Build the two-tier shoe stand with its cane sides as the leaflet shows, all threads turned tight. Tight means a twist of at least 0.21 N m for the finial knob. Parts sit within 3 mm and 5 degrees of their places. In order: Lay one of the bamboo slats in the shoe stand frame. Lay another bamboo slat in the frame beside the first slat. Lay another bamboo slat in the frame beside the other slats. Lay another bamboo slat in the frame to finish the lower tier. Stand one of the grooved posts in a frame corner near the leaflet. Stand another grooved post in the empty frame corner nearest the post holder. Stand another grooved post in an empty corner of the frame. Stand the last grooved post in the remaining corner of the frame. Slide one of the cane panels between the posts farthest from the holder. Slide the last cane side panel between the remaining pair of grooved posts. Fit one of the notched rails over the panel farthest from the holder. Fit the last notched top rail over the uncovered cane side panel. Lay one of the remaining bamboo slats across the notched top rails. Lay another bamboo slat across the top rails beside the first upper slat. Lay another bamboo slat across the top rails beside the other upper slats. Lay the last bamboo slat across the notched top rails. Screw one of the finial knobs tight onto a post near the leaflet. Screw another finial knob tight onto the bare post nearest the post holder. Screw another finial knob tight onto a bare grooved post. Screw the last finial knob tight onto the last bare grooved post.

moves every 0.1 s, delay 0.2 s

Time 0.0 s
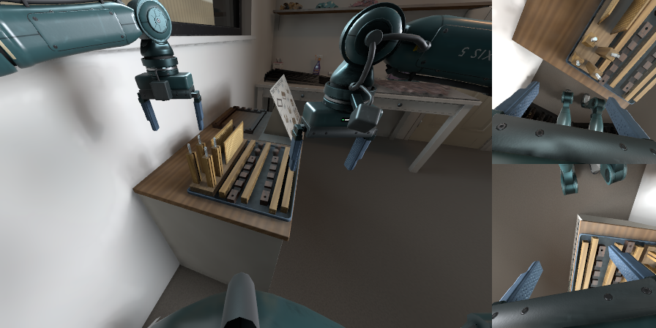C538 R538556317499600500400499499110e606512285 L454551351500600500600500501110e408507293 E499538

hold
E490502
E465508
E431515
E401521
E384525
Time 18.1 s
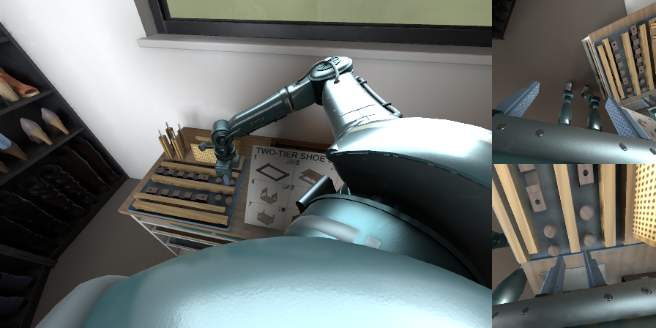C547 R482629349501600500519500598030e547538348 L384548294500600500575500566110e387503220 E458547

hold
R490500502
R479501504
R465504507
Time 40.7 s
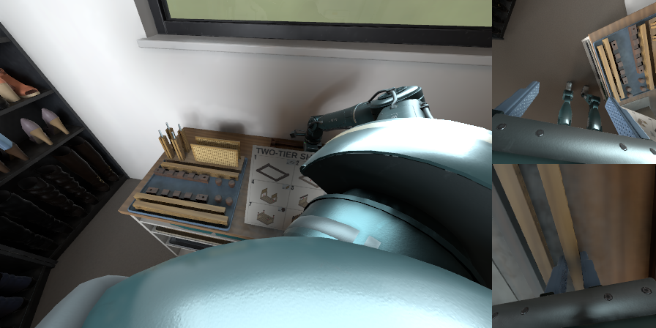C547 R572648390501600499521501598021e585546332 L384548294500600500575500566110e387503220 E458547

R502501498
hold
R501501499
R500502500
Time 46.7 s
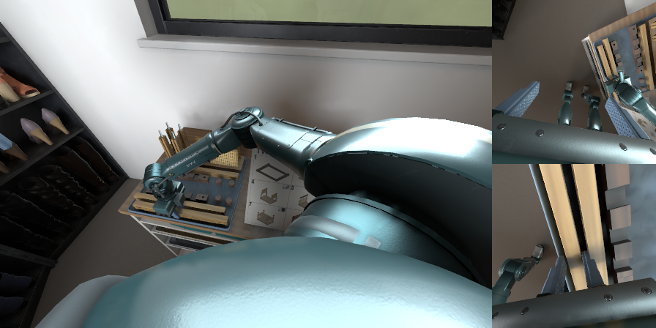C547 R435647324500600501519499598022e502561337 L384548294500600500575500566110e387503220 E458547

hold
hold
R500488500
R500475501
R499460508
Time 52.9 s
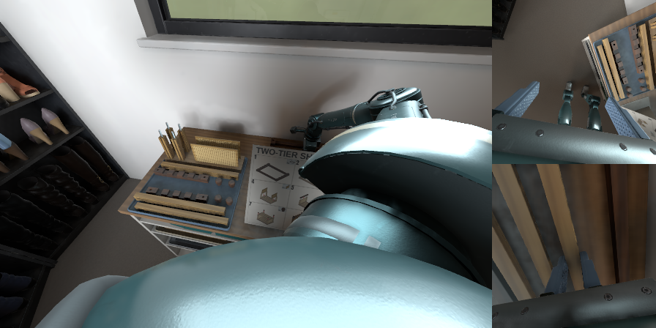C547 R574647401503599511521489597021e580550335 L384547294500600500575500566110e387503220 E458547

R501501501495500501500
R502501501
hold
R502500501
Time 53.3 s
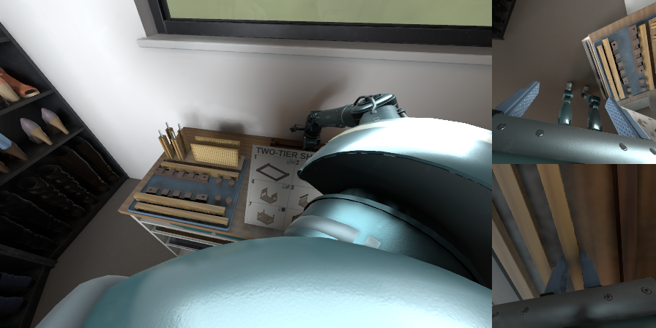C547 R574648401500600500521500598021e575553337 L384547294500600500575500566110e387503220 E458547

R502501501
R500502501
R499503501
R499503501
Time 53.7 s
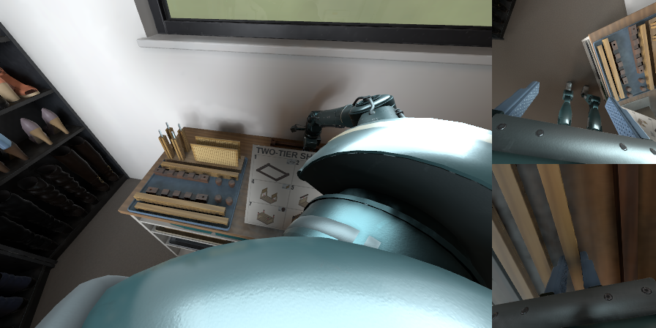C547 R575648401500600500521500598021e575554337 L384547294500600500575500566110e387503220 E458547

hold
hold
R499500496
R498500492
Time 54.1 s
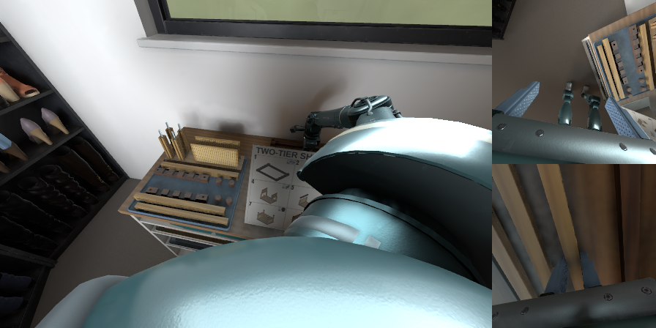C547 R574649402500600500521500598021e575554338 L384547294500600500575500566110e387503220 E458547

R498500488
R498500486
R498500486
R497500487
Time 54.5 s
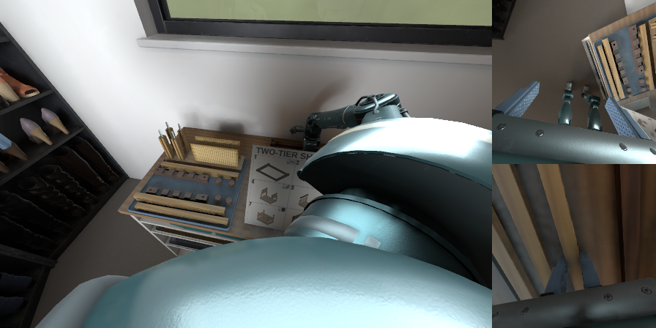C547 R574649399500600501522499598021e579551336 L384547294500600499575500566110e387503220 E458547

R497500486
R497500486
R498500488
R498500491
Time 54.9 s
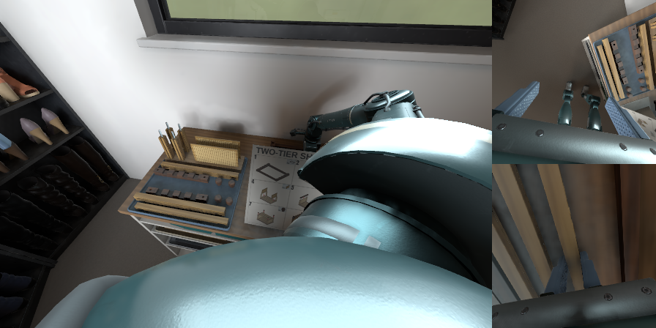C547 R573649394500600501522499598021e583549333 L384547294500600499575500566110e387503220 E458547

R499500495
hold
hold
R499500496500498500500
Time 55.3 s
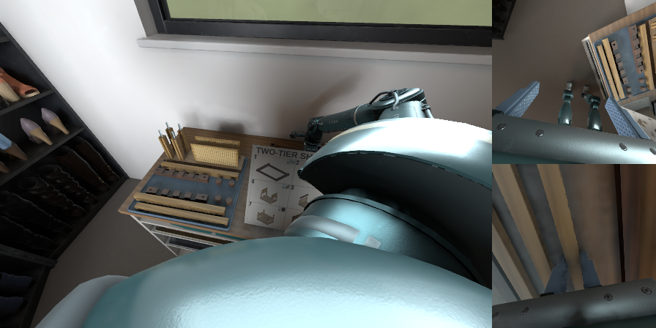C547 R572649391500600501522499598021e584548332 L384547294500600500575500566110e387503220 E458547

R499500495
R499500496499498500500
hold
hold
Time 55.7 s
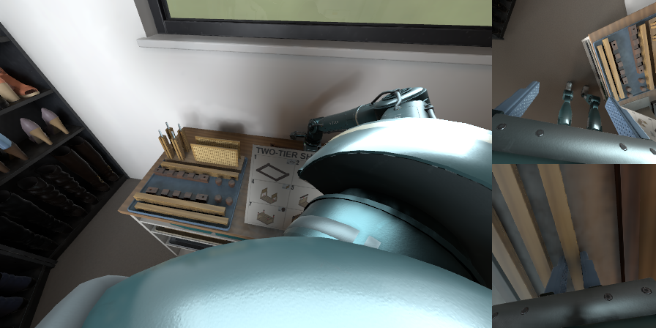C547 R572649390500600501520499598021e585547332 L384547294500600500575500566110e387503220 E458547

R500500499500499500512
hold
hold
hold
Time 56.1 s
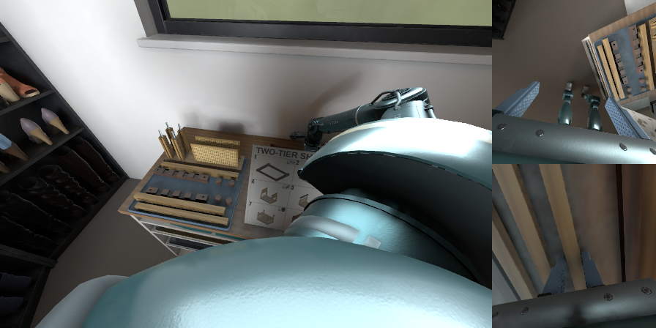C547 R572649390500600501520499598033e585547332 L384547294500600500575500566110e387503220 E458547

R500498500
R497489500
R491479500
R474473498
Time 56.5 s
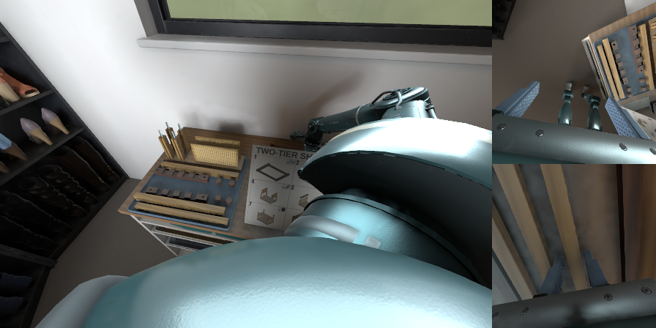C547 R571646389500600501519499598033e586546331 L384547294500600500575500566110e387503220 E458547

R457472497
R447474497
R443477496e488497511
R441478496
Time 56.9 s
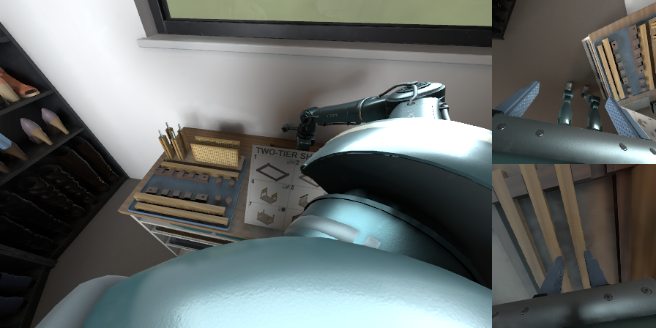C547 R555635389500600501519499598033e587544331 L384547294500600500575500566110e387503220 E458547

R440478496
R441479495
R441479496
R441478496
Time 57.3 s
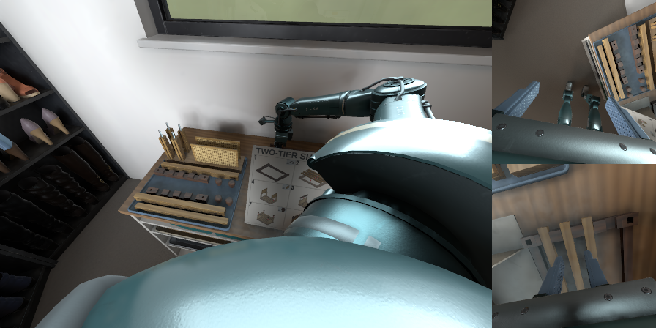C547 R529626387500600501520499598033e578544337 L384548294500600500575500566110e387503220 E458547

R441478496
R441479496
R441482494
R445489482
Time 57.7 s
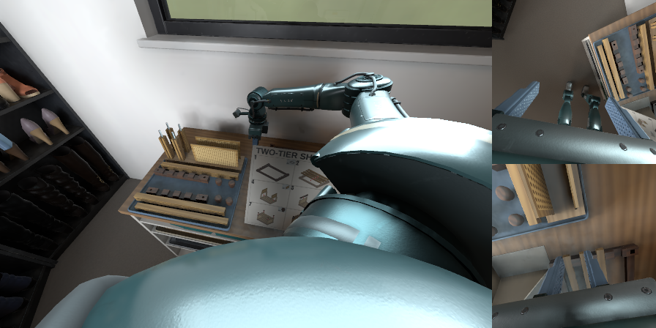C547 R503617385500600500520500598033e564544344 L384548294500600500575500566110e387503220 E458547

R448497469e467498508
R452506462
R453512461
R455519461
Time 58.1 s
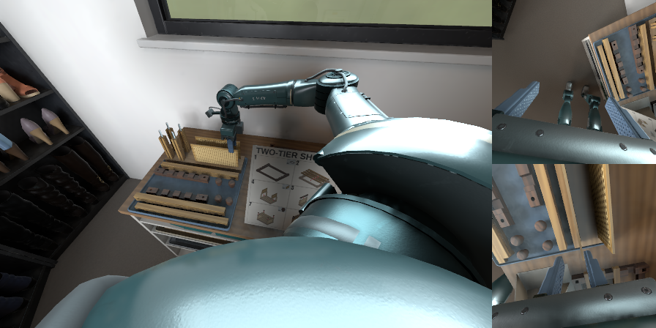C547 R480615374500600501520499598033e549544348 L384548294500600500575500566110e387503220 E458547

R456522461
R456523461
R456523462
R456523462
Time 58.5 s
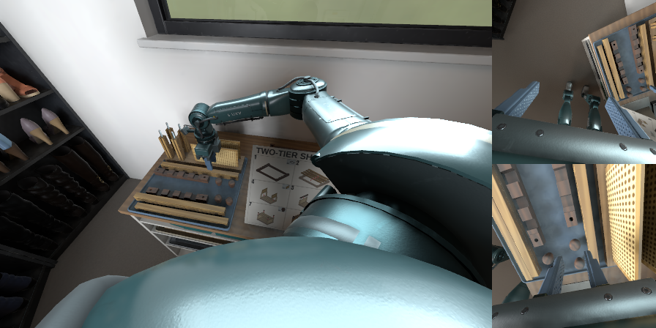C547 R460624357500600500520500598033e532549348 L384548294500600500575500566110e387503220 E458547

R456523463
R458521464
R462520467
R471515476
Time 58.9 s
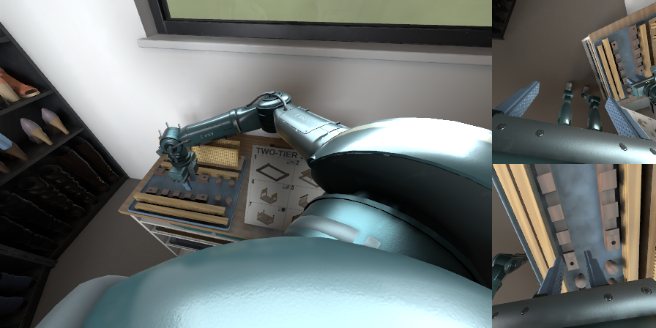C547 R441634341500600500520500598033e513556343 L384548294500600500575500566110e387503220 E458547

R482509484e479502490
R491504493e490499495
R497501498
hold
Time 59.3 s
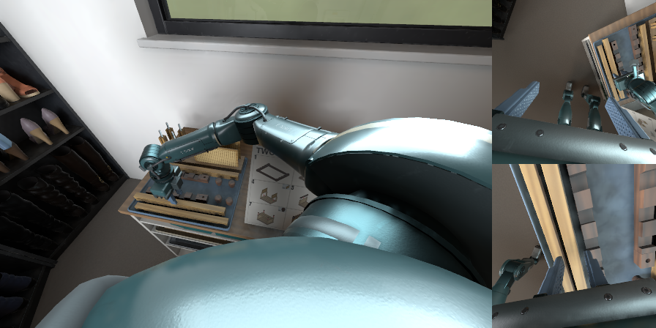C547 R432639334500600501520499598033e503559338 L384548294500600500575500566110e387503220 E458547

hold
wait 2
R500507500
R500514500
R500517500
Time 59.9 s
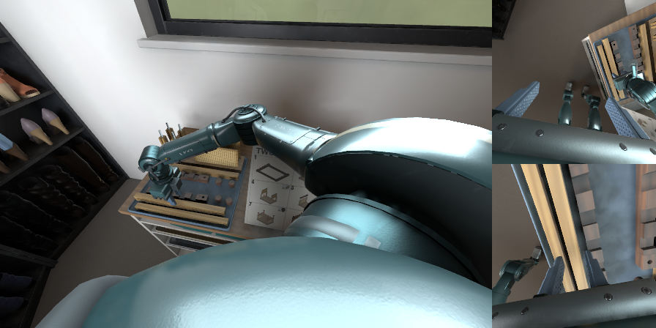C547 R432639334500600500520500598033e503560338 L384548294500600500575500566110e387503220 E458547

R500514500
hold
R500502500
R500501500
